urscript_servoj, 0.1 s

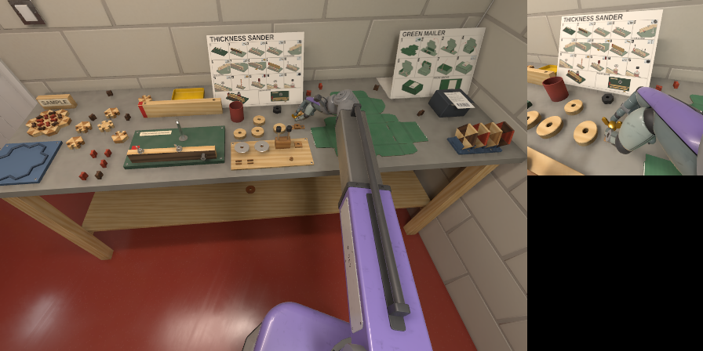R joints -12 87 278 47 -58 -15, 837 334 69, -25 57 -78, 91 42 2, 0, tips 16 35 121, 16 63 122, 6 33 75, -8 29 68, -17 31 61. Torso joints 598. Base. Camera 27 196 730, 57 20 -80, 33 -94 0
servoj([-0.2152, 1.5146, 0.278, 0.8155, -1.0147, -0.2570])
rq_move(255)
set_thumb([0.016, 0.035, 0.121])
set_index([0.016, 0.063, 0.122])
set_middle([0.006, 0.033, 0.075])
set_ring([-0.008, 0.029, 0.068])
set_little([-0.017, 0.031, 0.061])
set_torso([0.598])
set_base([0.000, 0.000, 0.0000])

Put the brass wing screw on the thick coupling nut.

servoj([-0.2649, 1.5584, 0.244, 0.8056, -0.9870, -0.4106])
set_thumb([0.017, 0.038, 0.120])
set_index([0.017, 0.060, 0.122])
set_ring([-0.008, 0.029, 0.067])
set_little([-0.016, 0.031, 0.061])
set_base([0.000, 0.000, -0.0001])
